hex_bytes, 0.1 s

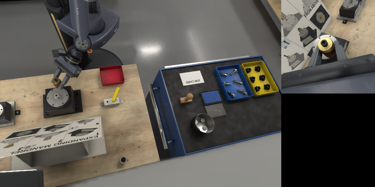R -276 771 347, -51 59 -63, -78 0 63, 34. Base. Camera 936, 13 92 38, 99 -14 0

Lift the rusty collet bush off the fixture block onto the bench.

71385C7B284C8007CDFF3800800800
